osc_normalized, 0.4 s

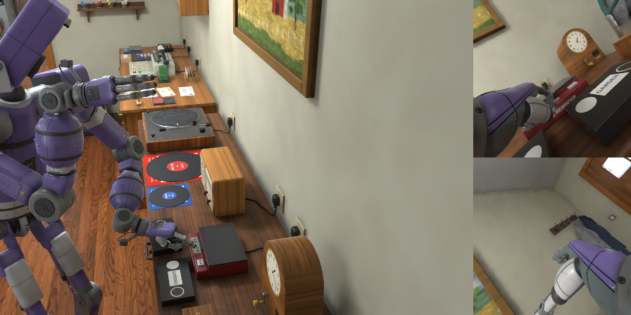R 513 68 697, 53 85 -1, 81 -50 29, 96, tips 15 -12 123, 21 106 124, 4 106 125, -13 107 122. L 435 238 28, 46 26 -85, -74 -41 -53, 0, tips 33 -78 95, 29 -110 121, 6 -40 64, -10 -37 58. Camera 1255 -705 1024, -47 76 -46, 85 52 -1

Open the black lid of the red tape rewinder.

[0.000, 0.000, 0.000, 0.000, 0.000, 0.000, -1.00, 0.000, 0.000, 0.000, 0.000, 0.000, 0.000, 0.000, 0.000, 0.000, 0.000, 0.000, 0.000, 0.058, 0.053, -0.039, 0.000, 0.000, 0.000, 1.00, 0.000, 0.000, 0.000, 0.000, 0.000, 0.000, 0.000, 0.000, 0.000, 0.000, 0.000, 0.000]
